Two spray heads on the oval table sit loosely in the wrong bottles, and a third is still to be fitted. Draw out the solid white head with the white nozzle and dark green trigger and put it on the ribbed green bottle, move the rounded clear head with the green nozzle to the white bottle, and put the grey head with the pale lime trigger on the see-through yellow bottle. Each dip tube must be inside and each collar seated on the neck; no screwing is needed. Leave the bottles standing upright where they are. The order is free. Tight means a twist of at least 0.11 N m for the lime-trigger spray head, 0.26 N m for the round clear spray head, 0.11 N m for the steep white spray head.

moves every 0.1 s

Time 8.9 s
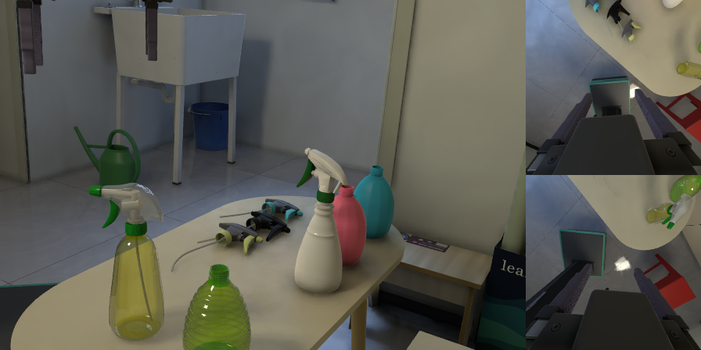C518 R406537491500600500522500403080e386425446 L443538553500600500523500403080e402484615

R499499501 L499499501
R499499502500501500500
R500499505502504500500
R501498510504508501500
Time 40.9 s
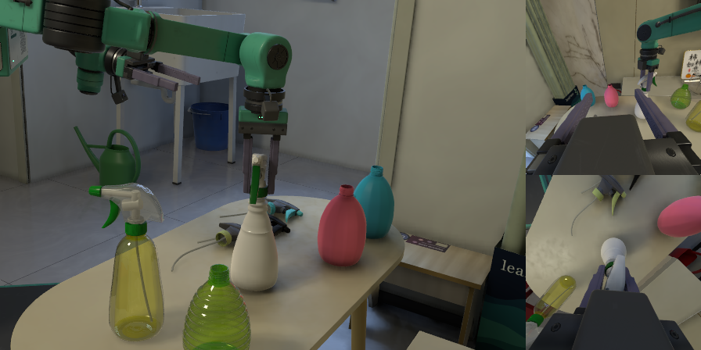C518 R500587495500600500600500503031e429515473 L462550551591517461461500408080e384542643

R499499500500553500500e502498503
R498499501500553500500
R499498500500553500500
R499499500500553500500
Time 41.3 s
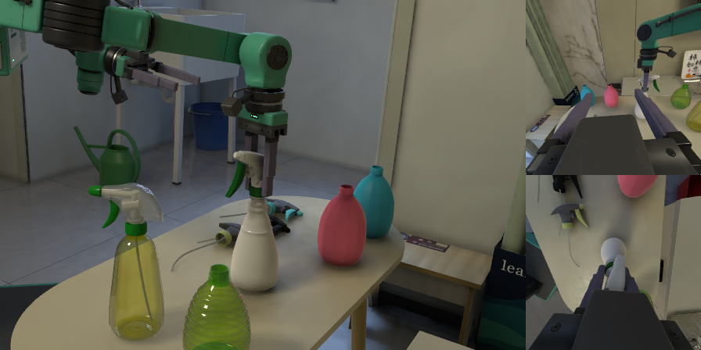C518 R500587495500600500564500423031e429515473 L462550551591517461461500408080e384542643

R499499500500553500500e501498502
R498499500500553500500
R499498500500553500500
R499499501500553500500
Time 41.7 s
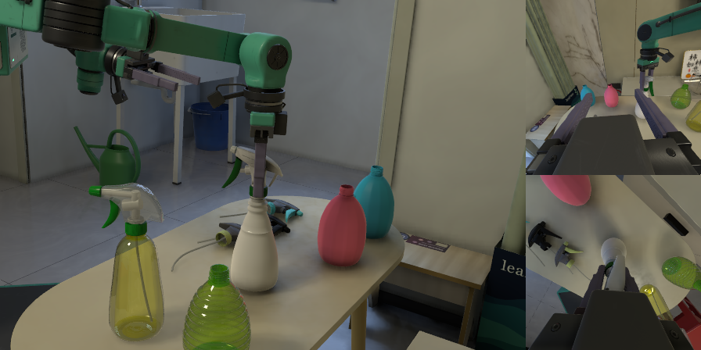C518 R500587495500600500488500401031e429515473 L462550551591517461461500408080e384541643

R499499501500553500500
R499499500500553500500e501497502
R498499500500553500500
R499498500500553500500
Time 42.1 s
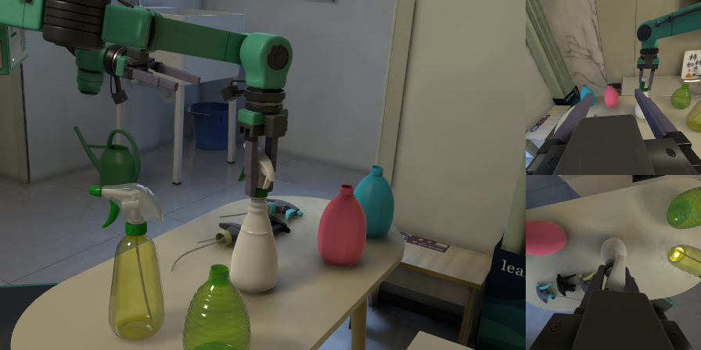C518 R500587495500600500420500440031e429514473 L462550551591517461461500408080e384541643

R498499500500553500500
R499499500500553500500
R499499500500553500500
R499499501500553500500e501497502
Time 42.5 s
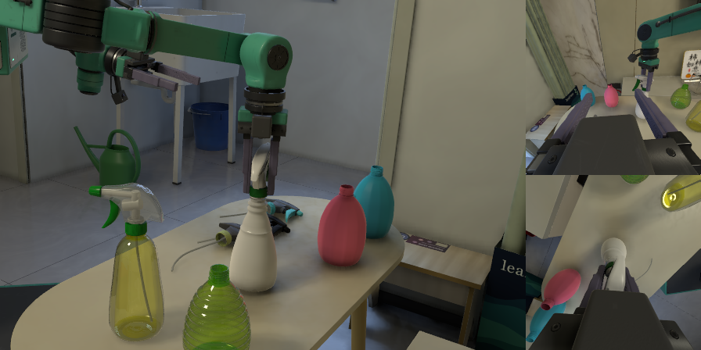C518 R500587495500600501401499517031e429515473 L462550551591517461461500408080e384541643

R498500501499549500500
R499503500499530500500
R499508500500507500500
R499506500500479499500
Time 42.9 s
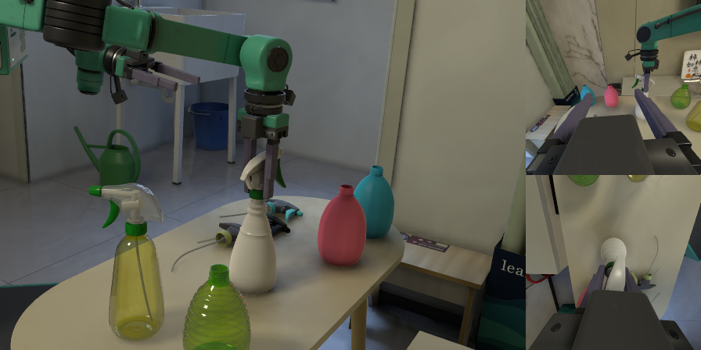C518 R500588495499600500419500559031e429515474 L462550551591517461461500408080e384541643

R499506500500457500500
R500506500500448501500
R499506500500446500500
R499506500500446500500e501499501
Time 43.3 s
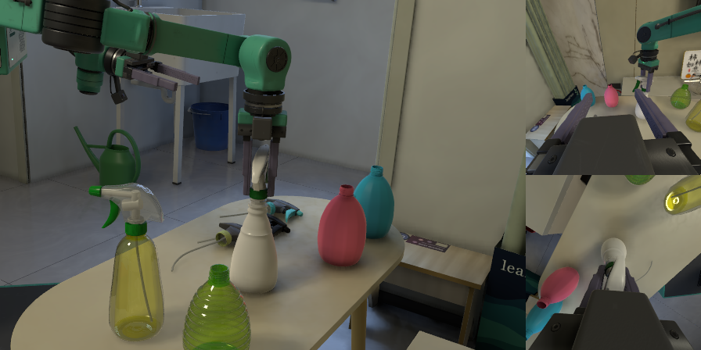C518 R500588495501600500400501492031e429516473 L462550551591517461461500408080e384541643

R499506500500445501500
R499506501499445501500
R498506500500446500500
R498506500500446500500
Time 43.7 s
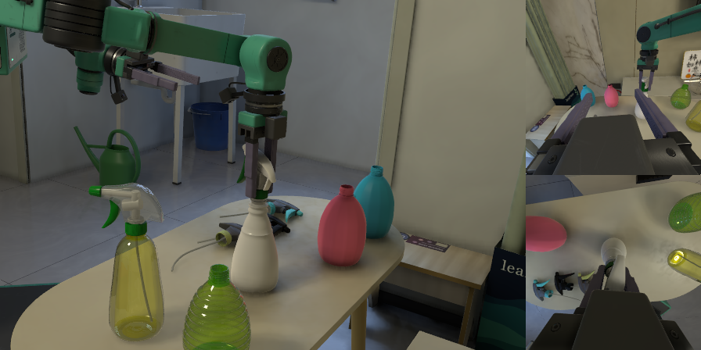C518 R500588495500600500437501422031e429515474 L462550551591517461461500408080e384541643

R498506500500445500500
R498506500499445500500e501501501
R498506499499446500500e501499501
R498506499500446500500e500501500
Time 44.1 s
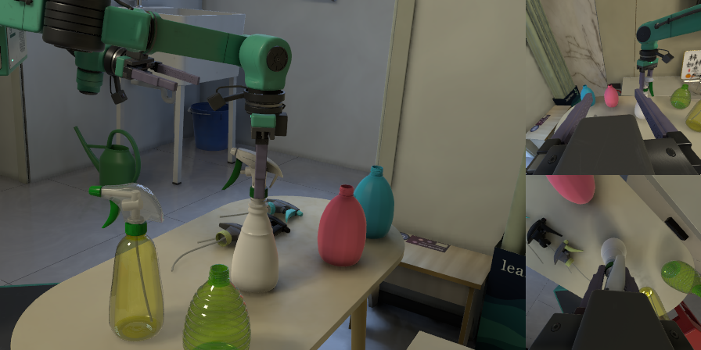C518 R500587495500600500513500401031e429515474 L461550551591517461461500408080e384542643

R498506499500445500500e500501500
R499506499500445500500
R499506499500446500500
R498506499500446500500
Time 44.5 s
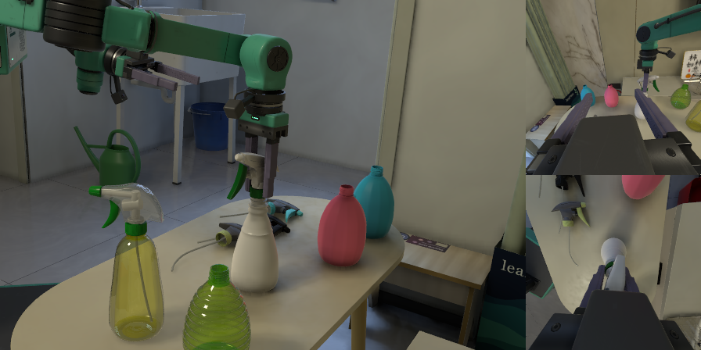C518 R500587495500600500581500441031e430515474 L461550551591517461461500408080e384541643

R498506499500445500500
R498506499500445500500
R498506499500446500500e499500499
R498506498500446500500e500499499
